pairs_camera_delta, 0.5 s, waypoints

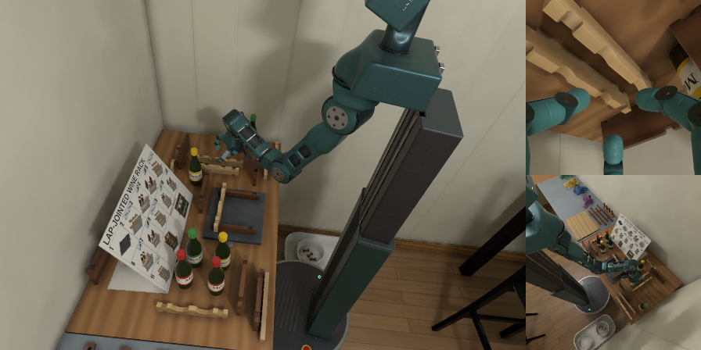R -175 -92 1368, -54 44 71, -82 -9 -57, 47, tips 0 -32 153, 27 16 153, -27 16 152. Base. Camera 1026, 10 -70 -71

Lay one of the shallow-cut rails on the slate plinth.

position x=-7 y=-12 z=+13 rotation rx=+5.7 ry=-11.1 rz=-30.6 grip=+1 index index_x=+0 index_y=+0 index_z=+0 middle middle_x=+0 middle_y=+0 middle_z=+0 | base forward=+0 left=+0 turn_left=+0.0
